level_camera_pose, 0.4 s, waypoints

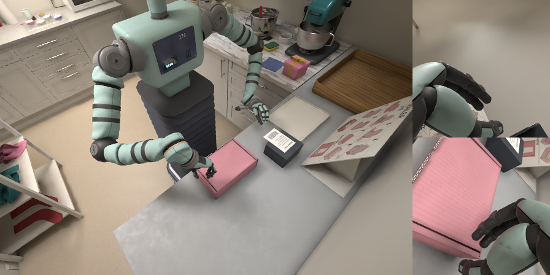R -59 645 316, -13 97 -21, 95 18 27, 27, tips 13 20 104, 18 58 105, 3 59 105. L 214 672 595, 14 29 -94, -22 94 26, 24, tips 13 -21 104, 18 -58 106, 4 -58 105. Base. Camera 1676, -6 79 60, 100 7 0
R485661329487597479595518527027t500500500i500500500m500500500 L554668399514529406478594526024t500500500i500500500m500500500 B500500500

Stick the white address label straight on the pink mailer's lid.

R485661329487597479595518527026 L560675386514530406478594526024m500499500
